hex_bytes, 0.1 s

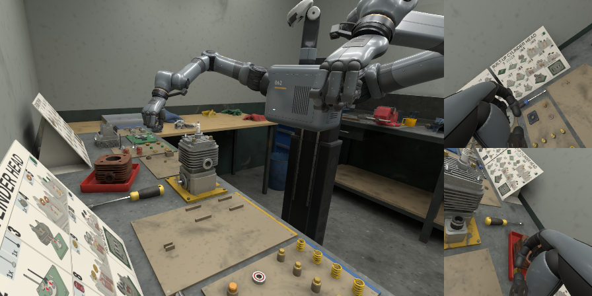R -251 232 939, 0 100 1, -33 0 -94, 0, tips 17 34 107, 25 55 109, 6 45 64, -13 42 57. L 203 61 441, 0 100 0, 77 0 64, 6, tips 17 -30 108, 25 -62 109, 6 -44 75, -13 -40 66. Base. Camera 379, 1 29 96, 100 -4 0

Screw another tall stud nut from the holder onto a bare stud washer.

8BF8A374F8047F7677FFF800800800800800800800800800800800800800800800800800800F04800800800800800800800800800800800800800800800
